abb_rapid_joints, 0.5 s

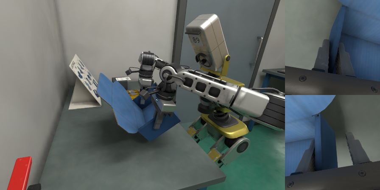R joints 111 19 -87 93 -76 95 -95, 432 -22 924, 13 3 -99, -16 -99 -5, 47. L joints 122 51 -101 102 110 -90 47, 447 213 929, 15 -11 -98, -6 -99 10, 13. Torso joints 219. Base. Camera 661 690 1269, -29 -87 -39, -95 30 3
T_ROB_R: MoveAbsJ [111.3,18.9,-86.5,92.6,-76.0,95.3,-95.4], vmax, fine, tool0;
T_ROB_R: g_MoveTo 47.2;
T_ROB_L: MoveAbsJ [122.1,51.3,-100.9,101.8,109.8,-89.6,47.2], vmax, fine, tool0;
T_ROB_L: g_MoveTo 12.6;
Set_torso [218.7];
Set_base [0.0,0.0,0.0];

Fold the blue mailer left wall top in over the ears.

T_ROB_R: MoveAbsJ [113.8,27.6,-86.4,97.0,-72.8,99.2,-80.9], vmax, fine, tool0;
T_ROB_L: MoveAbsJ [122.0,52.6,-100.7,103.3,108.7,-87.9,48.0], vmax, fine, tool0;
T_ROB_L: g_MoveTo 8.6;
Set_base [-0.1,0.0,0.0];
